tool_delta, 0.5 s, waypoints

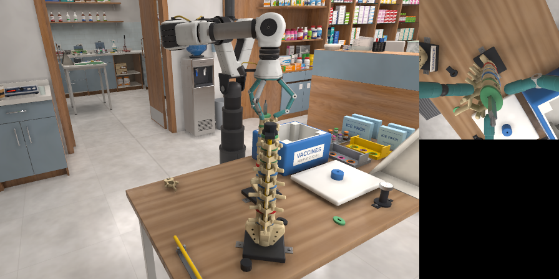R 173 291 878, -1 100 0, 52 0 85, 48, tips 0 -30 168, 26 15 168, -26 15 168. Base. Camera 566, -1 36 93, 100 3 0

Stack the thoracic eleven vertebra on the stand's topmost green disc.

R518509477500500500499t500500500i500500500m500500500 B500500500
